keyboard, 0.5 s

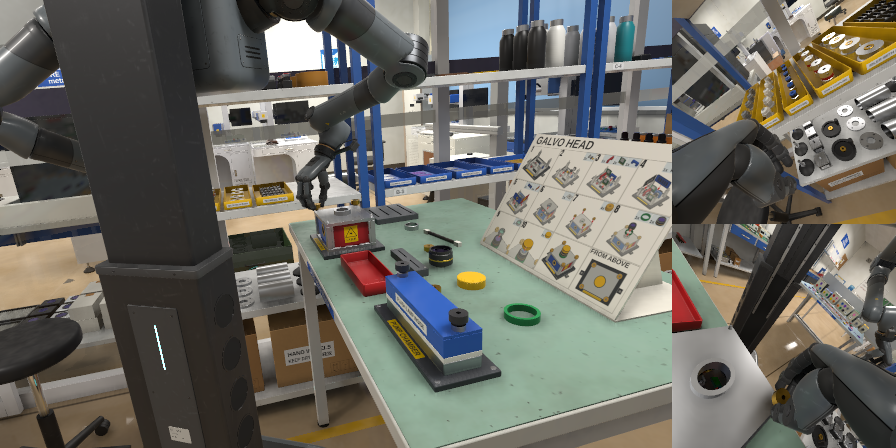R -81 268 1162, 1 100 0, -80 1 -60, 17, tips 16 28 124, 25 61 125, 6 61 125, -14 43 56. L -562 289 1210, 1 100 0, 46 -1 -89, 12, tips 16 -32 123, 25 -61 124, 6 -61 125, -13 -40 67. Base. Camera 377, -2 28 96, 100 8 0

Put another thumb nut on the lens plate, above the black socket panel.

R> a1 w1 e59 x15
